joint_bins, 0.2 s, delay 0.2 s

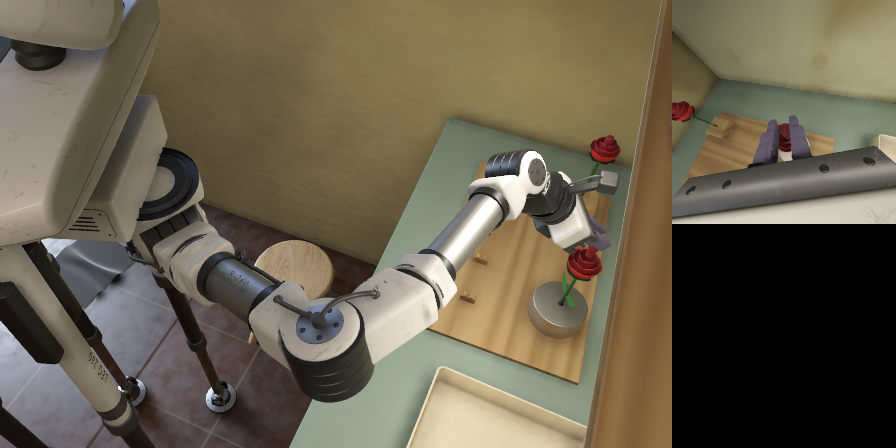R joints 47 106 -87 101 -115 60 61, 904 61 273, 75 8 -66, 10 -100 0, 16. Torso joints 612. Base. Camera 527 -522 998, -4 62 -78, 100 7 0

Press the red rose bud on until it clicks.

127 128 128 127 128 128 128 0 128 128 128 128
